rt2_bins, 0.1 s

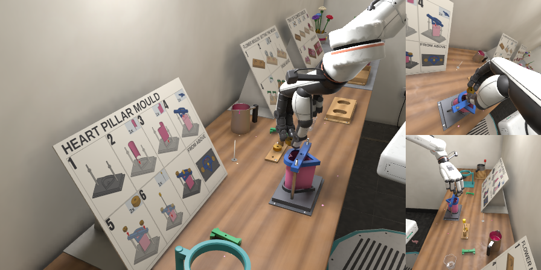R 344 410 158, 2 -2 -100, 81 -58 3, 17, tips 22 47 176, 34 86 178, 9 84 178, -14 61 79, -31 59 72. Base. Camera 25 1139 560, 56 -69 -46, -77 -63 0

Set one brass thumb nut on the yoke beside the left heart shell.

0 123 134 128 127 128 150 252 128 128 128 128 128 128 128 128 128 128 128 128 128 128 128 128 128 128
